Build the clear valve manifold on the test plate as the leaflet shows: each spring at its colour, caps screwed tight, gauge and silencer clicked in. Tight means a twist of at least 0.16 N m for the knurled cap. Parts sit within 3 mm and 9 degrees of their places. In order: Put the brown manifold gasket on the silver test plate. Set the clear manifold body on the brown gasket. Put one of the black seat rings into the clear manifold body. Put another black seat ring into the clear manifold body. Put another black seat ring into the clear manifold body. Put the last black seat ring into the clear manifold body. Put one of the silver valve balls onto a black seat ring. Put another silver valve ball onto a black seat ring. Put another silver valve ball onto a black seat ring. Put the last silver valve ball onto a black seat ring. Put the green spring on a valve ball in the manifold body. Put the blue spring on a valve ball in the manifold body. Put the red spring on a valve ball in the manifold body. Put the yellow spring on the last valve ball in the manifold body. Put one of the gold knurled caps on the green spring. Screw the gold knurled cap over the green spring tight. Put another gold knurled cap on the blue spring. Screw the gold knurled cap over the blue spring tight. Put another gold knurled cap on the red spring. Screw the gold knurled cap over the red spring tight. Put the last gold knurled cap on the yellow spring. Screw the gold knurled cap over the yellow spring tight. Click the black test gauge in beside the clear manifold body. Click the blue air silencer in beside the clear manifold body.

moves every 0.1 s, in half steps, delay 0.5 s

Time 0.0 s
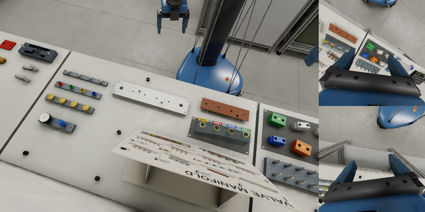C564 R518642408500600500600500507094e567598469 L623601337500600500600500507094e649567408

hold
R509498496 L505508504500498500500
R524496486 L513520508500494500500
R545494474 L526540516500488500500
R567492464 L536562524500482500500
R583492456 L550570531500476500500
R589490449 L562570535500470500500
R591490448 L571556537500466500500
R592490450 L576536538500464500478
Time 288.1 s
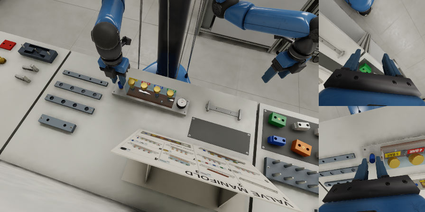C564 R466654351500600500596500471026e461609430 L616645353500600500595500531064e566610411

R436496557502500501538
R445498539
R456498528
R472498517
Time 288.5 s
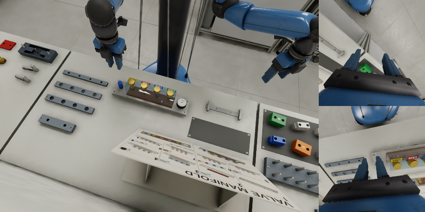C564 R462645365500600499596500471026e460610442 L616645353500600500595500531064e566610411

R482500510
hold
hold
R500500500
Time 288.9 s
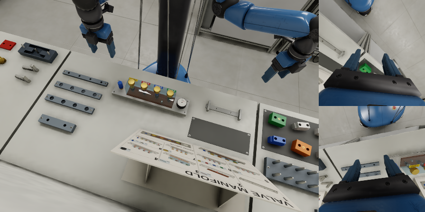C564 R449644378501600500596499471071e461610454 L616645354500600500595500531064e566610411

hold
hold
hold
hold
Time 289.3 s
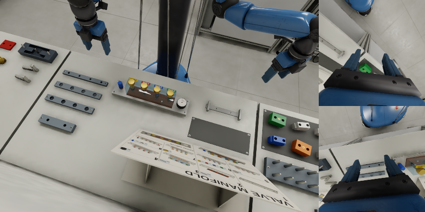C564 R444644381500600500596500471071e461610455 L616645354500600500595500531064e566610411

hold
hold
hold
hold
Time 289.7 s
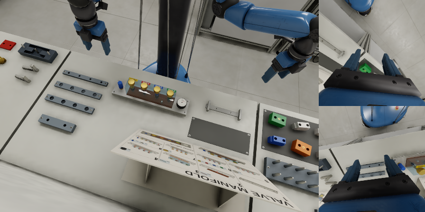C564 R444644381500600500596500471071e461610455 L616645354500600500595500531064e566610411

hold
hold
hold
hold
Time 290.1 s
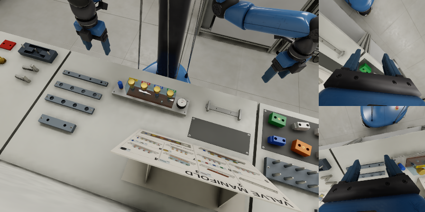C564 R444644381500600500596500471071e461610455 L616645354500600500595500531064e566610411

done
